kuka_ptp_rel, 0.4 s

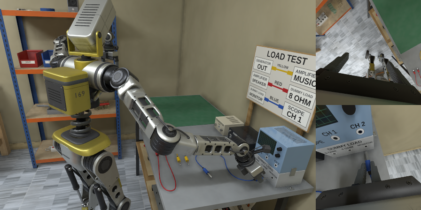R joints -38 57 39 72 63 -42 6, 276 -745 42, 45 -40 -80, -66 -75 0, 14. L joints 116 58 -96 110 108 -100 53, 393 248 322, 0 0 -100, 0 -100 0, 110. Torso joints 466. Base. Camera -534 -800 630, 76 54 -37, 59 -81 3

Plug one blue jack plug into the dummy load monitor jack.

R: PTP_REL {A1 6.97, A2 3.39, A3 -6.01, A4 -7.38, A5 3.24, A6 0.84, A7 -3.52}
R: GRIP(0.0)
L: PTP_REL {A1 -0.01, A2 -0.17, A3 -0.01, A4 -0.07, A5 0.01, A6 0.00, A7 0.09}
